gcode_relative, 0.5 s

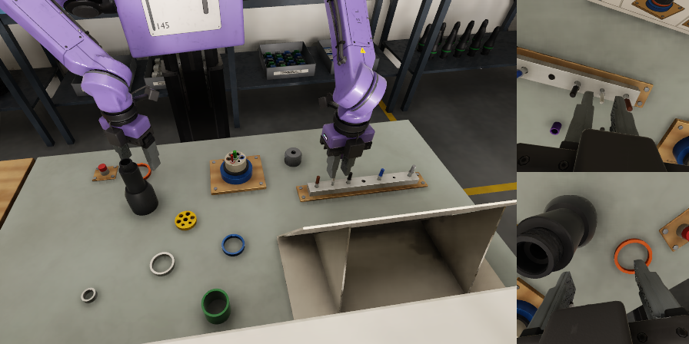R 456 -165 91, 0 0 -100, -58 -82 0, 74. L 603 282 87, 0 0 -100, 0 -100 0, 24. Base. Camera 1044 -5 601, -67 15 -72, 23 97 -2

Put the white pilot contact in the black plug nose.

T2 G91 G1 X-0.1 Y0.3 Z-13.2
